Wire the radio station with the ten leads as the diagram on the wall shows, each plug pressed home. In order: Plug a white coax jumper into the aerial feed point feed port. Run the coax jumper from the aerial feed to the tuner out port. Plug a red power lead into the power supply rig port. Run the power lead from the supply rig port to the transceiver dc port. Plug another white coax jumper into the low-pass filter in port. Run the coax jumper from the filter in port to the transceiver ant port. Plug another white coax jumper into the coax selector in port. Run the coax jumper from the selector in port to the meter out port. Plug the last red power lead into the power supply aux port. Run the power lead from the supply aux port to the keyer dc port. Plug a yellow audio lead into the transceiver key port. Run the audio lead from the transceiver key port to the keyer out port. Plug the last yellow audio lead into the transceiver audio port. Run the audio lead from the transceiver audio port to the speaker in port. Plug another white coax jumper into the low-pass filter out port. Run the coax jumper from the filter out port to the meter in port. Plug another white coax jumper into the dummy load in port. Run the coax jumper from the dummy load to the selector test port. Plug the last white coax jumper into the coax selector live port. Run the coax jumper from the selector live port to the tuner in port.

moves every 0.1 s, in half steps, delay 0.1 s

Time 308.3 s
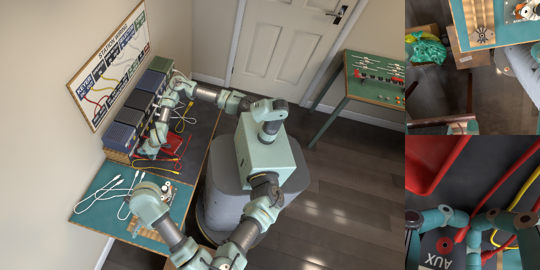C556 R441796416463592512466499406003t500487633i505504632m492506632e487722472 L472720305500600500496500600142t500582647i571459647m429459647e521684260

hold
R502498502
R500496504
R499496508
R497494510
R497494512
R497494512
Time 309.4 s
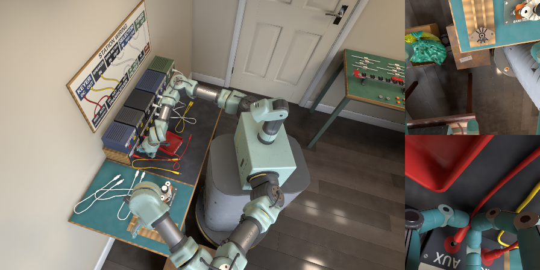C556 R440795420462592512466499406003t500487633i505504632m492506632e489721475 L472720305500600500496500600142t500582647i571459647m429459647e521684260

R492500503
R490500501
R490500501
R490502501
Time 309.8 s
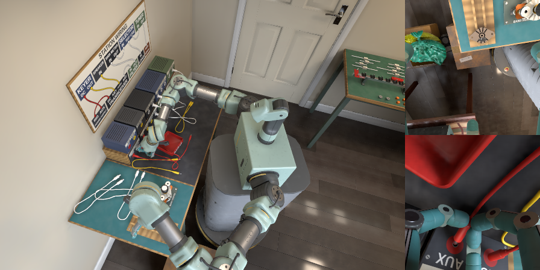C556 R438795420463592512466499406003t500487633i505504632m492506632e488722474 L472720305500600500496500600142t500582647i571459647m429459647e521684260

R492500503
R494496503
R496490502
R498486502
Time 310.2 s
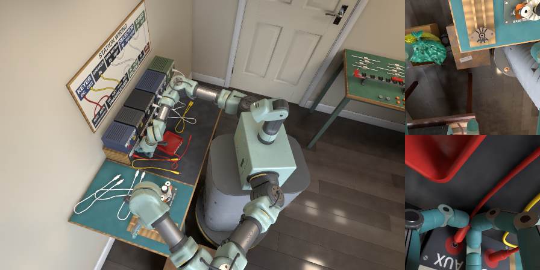C556 R437796420463592512467499406003t500487633i505504632m493506632e488722474 L472720305500600500496500600142t500582647i571459647m429459647e521684260

R498482500
R500482502
R502480502
R502480502
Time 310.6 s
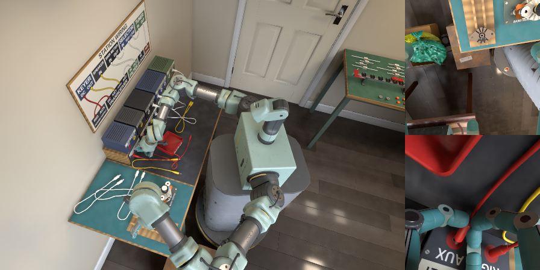C556 R437793420462592512467499406003t500487633i505504632m493506632e488721474 L472720305500600500496500600142t500582647i571459647m429459647e521684260

R502482502
R502484500t500506497i494496496m505495496
R502488500501500506500t500505497i495497497m504496497
R500492500503500510500
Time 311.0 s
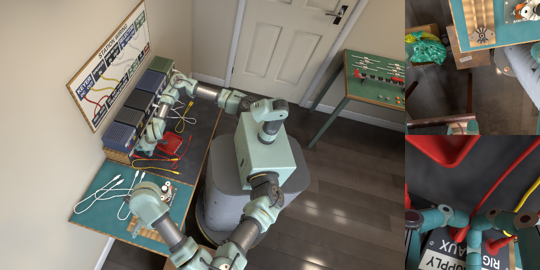C556 R437791420462592512467499406003t500487633i505504632m492506632e488719474 L472720305500600500496500600142t500582647i571459647m429459647e521684260

R500496502505500514500
R500498502506500516500
R498498502503500514500
R498498502
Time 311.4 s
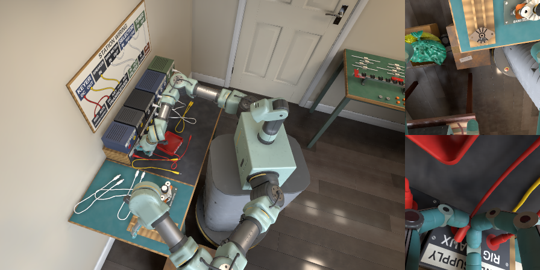C556 R436791420455588515467499406004t500487633i505504633m492506633e488720474 L472720305500600500496500600142t500582647i571459647m429459647e521684260

R496496502500500504500
hold
R500498502
hold
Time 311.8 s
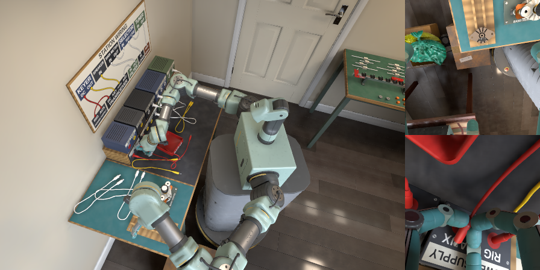C556 R436791420453587515467498406004t500487633i505504633m492506633e488720474 L472720305500600500496500600142t500582647i571459647m429459647e521684260

R502498502
hold
hold
R506498499
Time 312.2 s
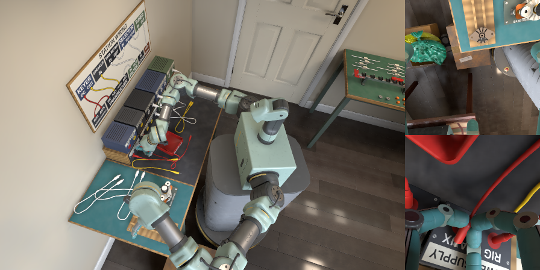C556 R436791420453587515467498406004t500487633i505504633m492507633e488720475 L472720305500600500496500600142t500582647i571459647m429459647e521684260

R510498499
R516498496502500500500
R518498494
R519500492500500496500
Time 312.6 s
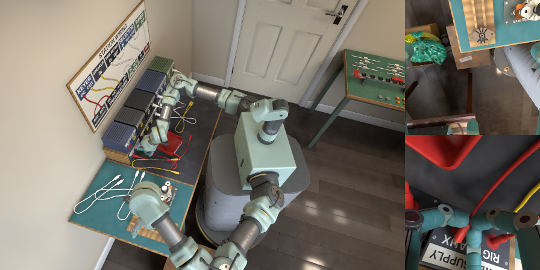C556 R438791420453587516467499406004t500487633i505504633m492506633e488720474 L472720305500600500496500600142t500582647i571459647m429459647e521684260

R519504490497502492500
R517512486495502486500
R512518483492504483500
R509520485492504483500
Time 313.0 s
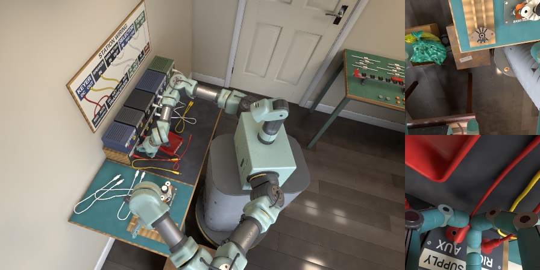C556 R440793417459590514466499406004t500487633i505504633m492506633e488720473 L472720305500600500496500600142t500582647i571459647m429459647e521684260

R507514489493502487500
hold
R504502498
hold
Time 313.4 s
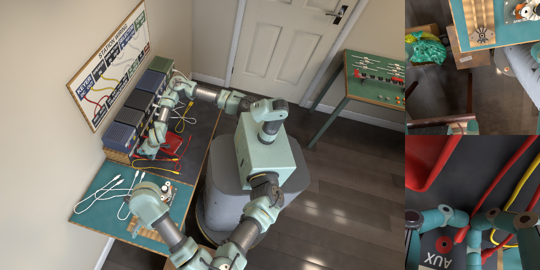C556 R441795416464593512465498406004t500487633i505504633m492506633e487722472 L472720305500600500496500600142t500582647i571459647m429459647e521684260

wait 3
R502496504
R501496508
R499496512
R497496512
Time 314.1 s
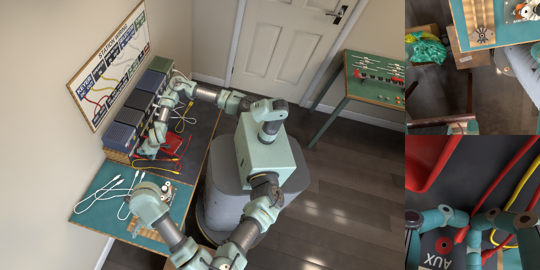C556 R441795417464593512465498406004t500487633i505504633m492506633e488722473 L472720305500600500496500600142t500582647i571459647m429459647e521684260

R497496512
R497496512
R497496514
R495496513
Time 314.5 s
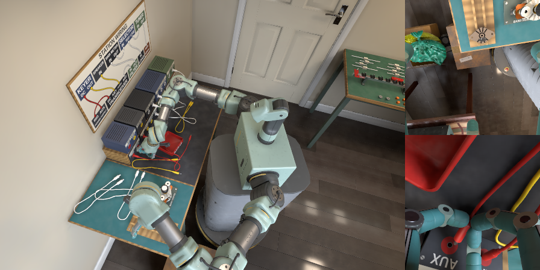C556 R440795418464593512465498406004t500487633i505504633m492506633e488722474 L472720305500600500496500600142t500582647i571459647m429459647e521684260

R495498511
R493500507
R492500503
R490500501
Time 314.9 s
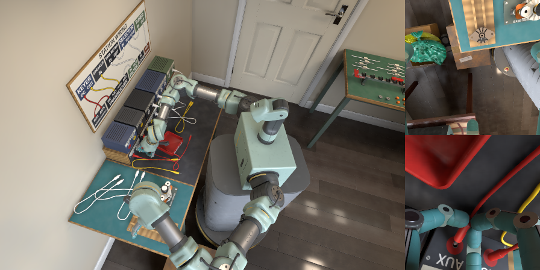C556 R439795420464593512465498406004t500487633i505504633m492506633e489722475 L472720305500600500496500600142t500582647i571459647m429459647e521684260

R490500501
R490500503
R492498503
R492496503
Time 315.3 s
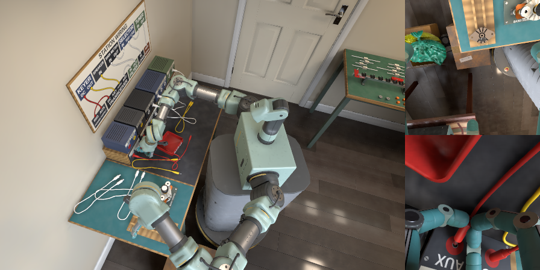C556 R437796420464593511465498406003t500487633i505504633m493506633e488722474 L472720305500600500496500600142t500582647i571459647m429459647e521684260

R494492503t500506496i494496495m505495495
R494486503t500507496i493496494m505495495
R496482502
R498478502i492495494m506494494
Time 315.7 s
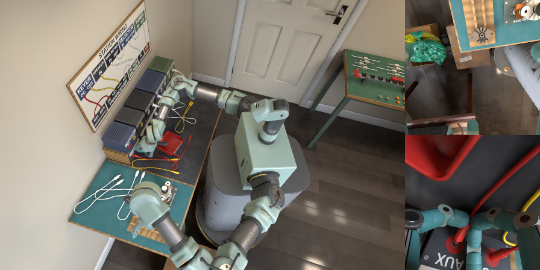C556 R437795420464593511465498406003t500487633i505504633m493506633e488722474 L472720305500600500496500600142t500582647i571459647m429459647e521684260

R498478502
R500480502t500507496
R500482502500502500500
R500482502502502502500
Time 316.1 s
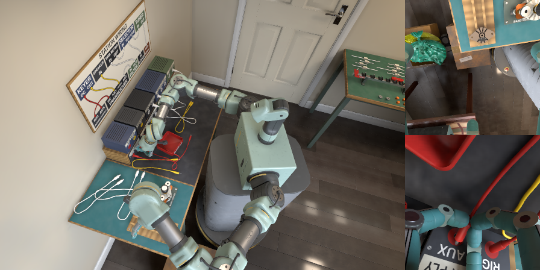C556 R437792420464592512465498406003t500487633i505503633m493506633e488720474 L472720305500600500496500600142t500582647i571459647m429459647e521684260

R500486504503502508500
R498490504505502514500
R498496504506500518500
R498498502506500518500i494496495m505495495
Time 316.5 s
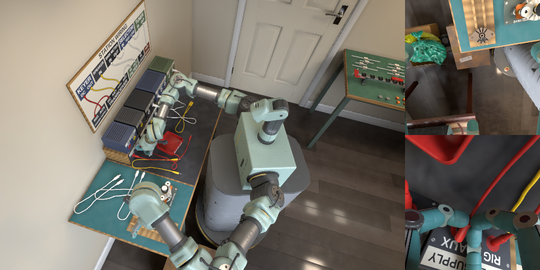C556 R436791420458590514465498406003t500487633i505503633m493506633e488719474 L471720305500600500496500600142t500582647i571459647m429459647e521684260

R498498502503500514500t500506497i495496496m504495496
R498498502
R498496502
hold
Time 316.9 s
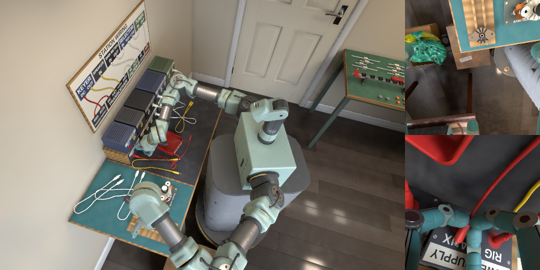C556 R436791420453587516465498406003t500487633i505504633m493506633e488720474 L472720305500600500496500600142t500582647i571459647m429459647e521684260

hold
R504498500t500506496i494496495m505495495
R508498499i495496495m504495496
R516498496t500506497
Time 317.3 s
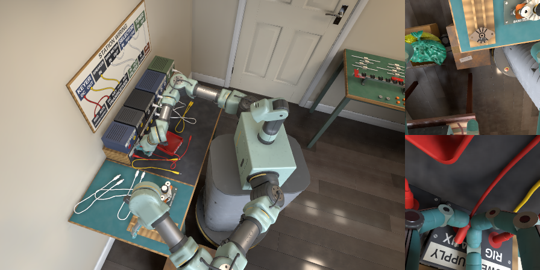C556 R436791420453587516465498406003t500487633i505504633m493506632e488720474 L472720305500600500496500600142t500582647i571459647m429459647e521684260

R520498494i495496496
R521502492498500498500
R519508488497500494500
R517516484495502488500
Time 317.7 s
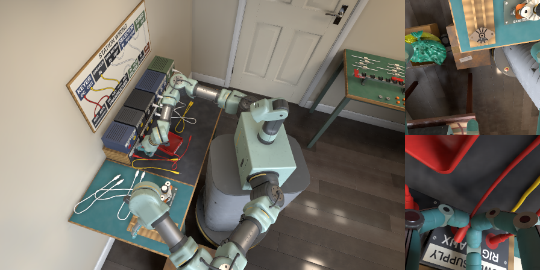C556 R439791419453587515465497407003t500487634i505504633m493506632e488720474 L472720305500600500496500600142t500582647i571459647m429459647e521684260

R512520483494502484500
R507518485494502484500
R505514489495502488500
hold
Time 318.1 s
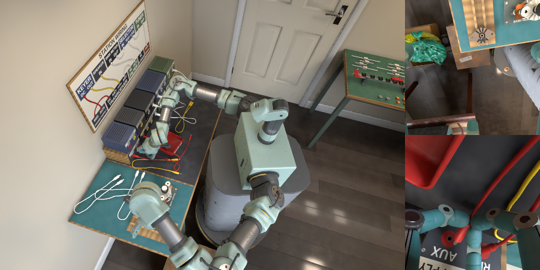C556 R440795416461591513463498407003t500487634i505504633m493506632e487722472 L471720305500600500496500600142t500582647i571459647m429459647e521684260

R504502498498500496500
hold
hold
R502498502
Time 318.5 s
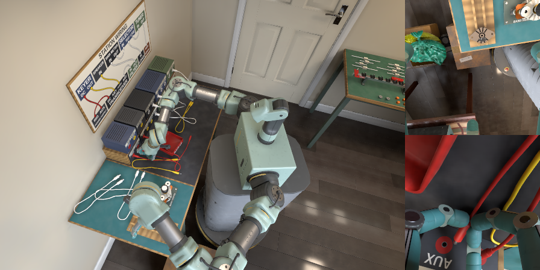C556 R441796416463592512463498407003t500487634i505504633m493506632e487722472 L472720305500600500496500600142t500582647i571459647m429459647e521684260

hold
R502498504
R501496506
R501496508
R499496510
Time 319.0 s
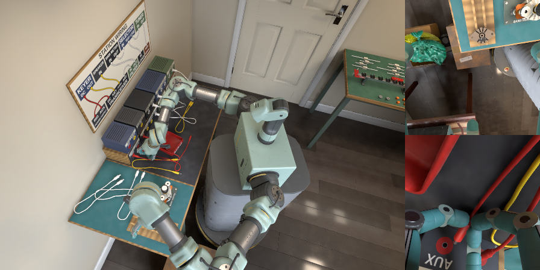C556 R441795416463592512463498407003t500487634i505504633m493506632e487722472 L472720305500600500496500600142t500582647i571459647m429459647e521684260

R499494512
R497494514
R497494514
R497496512
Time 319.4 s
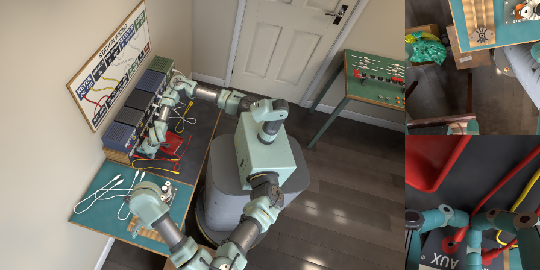C556 R440795418463592512463498407003t500487634i505504633m493506632e488722474 L472720305500600500496500600142t500582647i571459647m429459647e521684260

R497496510
R495498507
R492500505
R490502503
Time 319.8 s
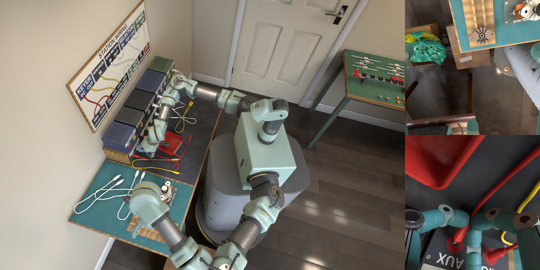C556 R439795420463592512463498407003t500487634i505504633m493506632e489722475 L472720305500600500496500600142t500582647i571459647m429459647e521684260

R490502503
R490502501
R492500501
R494496501
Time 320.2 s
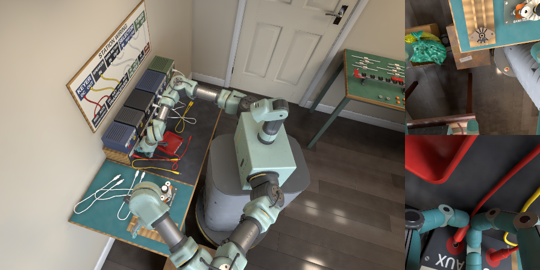C556 R437796420463592512463497407003t500487634i505504633m493506632e488723474 L472720305500600500496500600142t500582647i571459647m429459647e521684260

R494492503m504496497
R496488502t500506496m504495496
R498484502t500507496i494495495m504495496
R498480502t500507495i493495494m505494495
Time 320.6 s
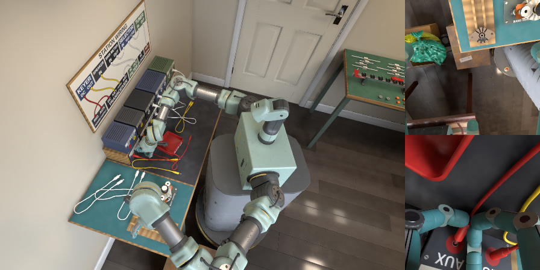C556 R437795420463592512464498407003t500487634i505504633m494506632e488722474 L472720305500600500496500600142t500582647i571459647m429459647e521684260

R500480502
R500478502
R500478502500500502500t500508495i492495494
R500480502500500504500
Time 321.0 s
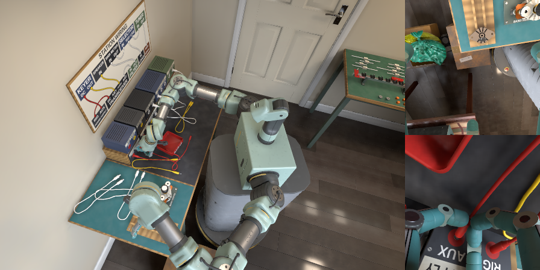C556 R437793420463592512463498407003t500486634i505503633m494506632e488721474 L472720305500600500496500600142t500582647i571459647m429459647e521684260

R500484502503500508500
R498488502503500512500
R496492502506500516500m506494495
R492494505506500518500
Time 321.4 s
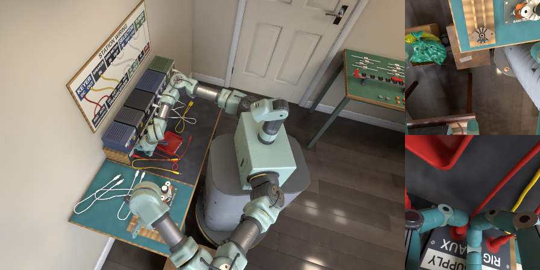C556 R437791420459590513463497407003t500486634i505503633m494506632e488720475 L472720305500600500496500600142t500582647i571459647m429459647e521684260

R492494505506500516500
R490494505503500512500
hold
hold
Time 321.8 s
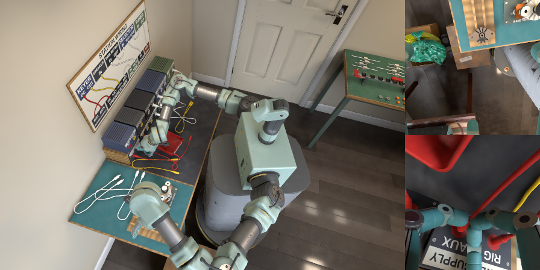C556 R437791420453587515463496407003t500486635i505503633m494506632e488721474 L472720305500600500496500600142t500582647i571459647m429459647e521684260

hold
hold
hold
R500494502
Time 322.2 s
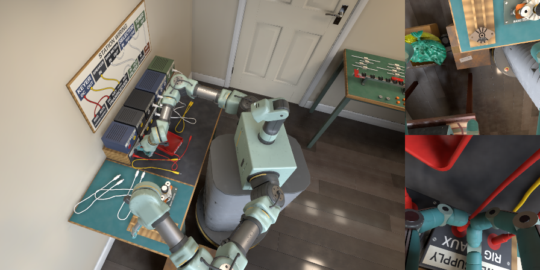C556 R437791420453587515463496407003t500486635i505503633m494506632e488721474 L472720305500600500496500600142t500582647i571459647m429459647e521684260

R506494499
R514494497
R520496494
R523500492500500498500m505495496
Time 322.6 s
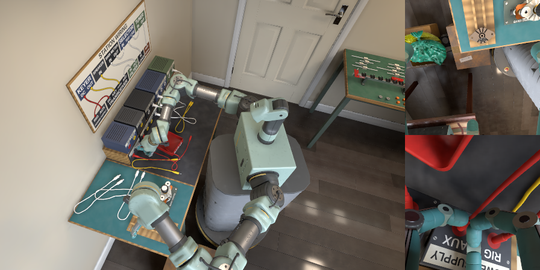C556 R437791420452586516463496407002t500487634i505503633m494505632e488720474 L471721305500600500496500600142t500582647i571459647m429459647e521684260

R523504488499500492500t500508495m506495495
R520512482497500486500t500508495
R514516481494500480500
R512518481492500481500i493495494m508496495
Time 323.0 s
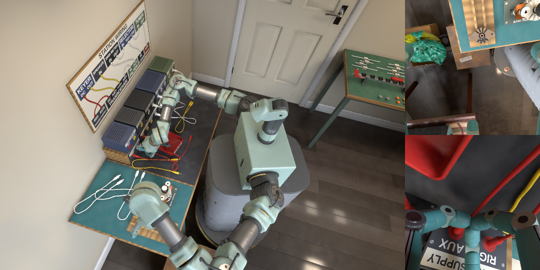C556 R440793417459590514463498407000t500489633i504503633m493504632e488721473 L471720305500600500496500600142t500582647i571459647m429459647e521684260

R512514483492500485500
R503506494t500505497i495497496m505497497
Rt500503498i497498497m504498498
hold
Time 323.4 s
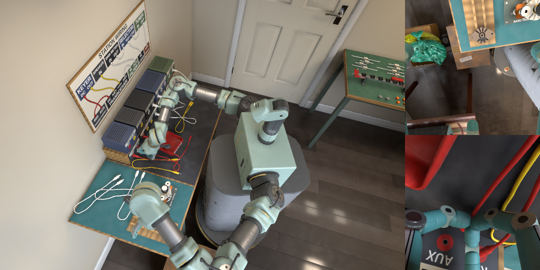C556 R441795416463592512463497407000t500489633i504503633m493504632e487722472 L472720305500600500495500600142t500582647i571459647m429459647e521684260

hold
hold
R504492500
R506484499t500500498i500500498m500500498
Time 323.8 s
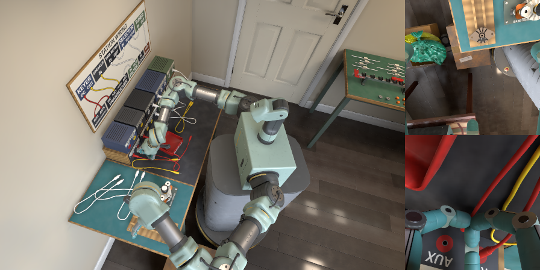C556 R441795416463592512463497407000t500489633i504503633m493504632e487722472 L472720305500600500496500600142t500582647i571459647m429459647e521684260

R510470499500500498500t500495499i508504500m495504500
R514456499499500494500t500491500i512507500m491506501
R516442498497500486500i511507501m491506501
R516430500494500478500
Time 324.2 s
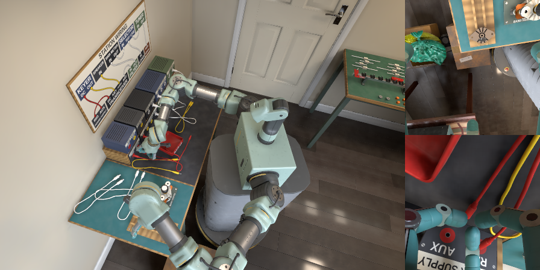C556 R442789415466593511463498407018t500481633i514508633m485508633e487717472 L472720305500600500496500600142t500582647i571459647m429459647e521684260

R514422503491500471500i503502500
R514422503489500467500
R512434503489500471500
R510452501492500477500
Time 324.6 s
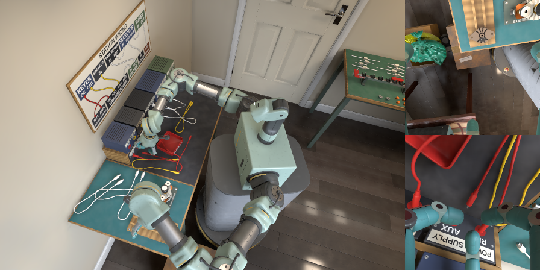C556 R445775415484599505462499407024t500480633i517510633m482510633e488708474 L472720305500600500496500600142t500582647i571459647m429459647e521684260

R506472501
hold
hold
hold
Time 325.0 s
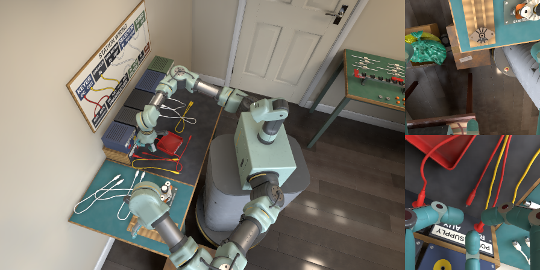C556 R446773415489599504462499407024t500480633i517510633m482510633e488706473 L472720305500600500496500600142t500582647i571459647m429459647e521684260

R500508500
R498524500498502500500
R492550499498504500500
R488570497498508500500
R486582497500508502500
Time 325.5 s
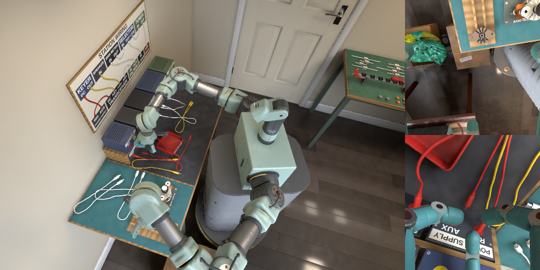C556 R444780415489599503460499408024t500480633i517510633m482510633e488711473 L472720305500600500496500600142t500582647i571459647m429459647e521684260

R488582497500508502500
R492568499
R496552500
R500538500
